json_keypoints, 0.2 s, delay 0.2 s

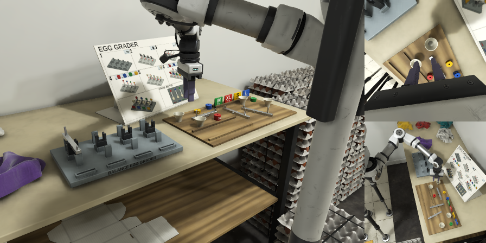R 719 102 108, 0 0 -100, 100 -8 0, 30. Base. Camera -153 518 423, 84 -38 -39, -41 -91 1
{"arm": {"points": [719.5, 102.2, 228.4, 694.2, 103.9, 108.5, 744.1, 100.0, 108.3]}, "base": [0.0, 0.0, 0.000]}

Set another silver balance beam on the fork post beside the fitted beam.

{"arm": {"points": [747.3, 23.4, 223.1, 722.5, 17.8, 103.2, 771.5, 28.3, 103.1]}}
